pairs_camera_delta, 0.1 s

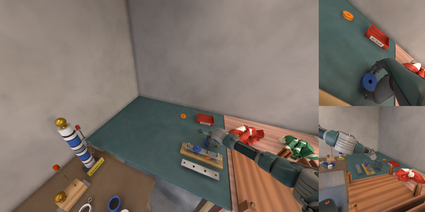R 355 265 765, 0 82 57, 40 -52 75, 45, tips 15 16 124, 24 76 125, 6 76 125, -10 43 56, -22 41 51. Base. Camera 1453, 0 -82 -57

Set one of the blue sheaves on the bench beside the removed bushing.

position x=+0 y=+2 z=+0 rotation rx=-0.2 ry=+0.0 rz=+0.0 grip=+2 thumb thumb_x=+0 thumb_y=+0 thumb_z=+0 index index_x=+0 index_y=+1 index_z=+0 middle middle_x=+0 middle_y=+1 middle_z=+0 ring ring_x=+0 ring_y=-1 ring_z=+0 little little_x=+0 little_y=+0 little_z=+0 | base forward=+0 left=+0 turn_left=+0.0
